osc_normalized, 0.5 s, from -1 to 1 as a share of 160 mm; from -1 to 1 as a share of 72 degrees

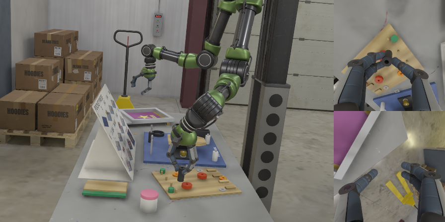R 521 -413 141, 46 -21 -86, 79 -35 51, 52, tips 0 -35 145, 12 34 146, -12 34 147. L 348 630 84, 0 0 -100, 87 -50 0, 12, tips 0 13 145, 12 -18 147, -12 -16 146. Base. Camera 492 1853 587, -6 -97 -24, -100 4 8

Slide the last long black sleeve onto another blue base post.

[0.000, -0.003, -0.001, 0.000, 0.000, 0.000, 0.17, 0.000, 0.000, 0.000, 0.000, 0.000, 0.000, 0.000, 0.000, 0.000, 0.206, -0.706, 0.164, 0.000, 0.000, 0.000, 0.99, 0.000, 0.000, 0.000, 0.000, 0.000, 0.000, 0.000, 0.000, 0.000, 0.000, 0.000, 0.000]
